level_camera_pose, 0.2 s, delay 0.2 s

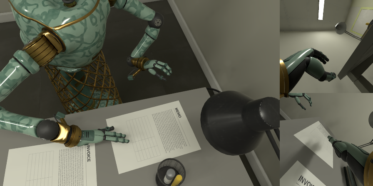R -123 716 258, 18 98 -7, 98 -17 12, 25, tips 48 87 63, 22 120 83, 3 129 86. L 115 746 577, 78 26 -57, -21 97 16, 40, tips 13 -13 104, 18 -66 105, 4 -66 105. Camera 1505, 0 84 55, 100 0 0
R469679315518598493598483512025t500500500i500500500m500500500 L529687394578526443479597516040t500500500i500500500m500500500

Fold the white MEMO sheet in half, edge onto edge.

R469691314518598493598483512025i500501499m500500499 L529687394578526443479597516044t500502500i500498500m500498500
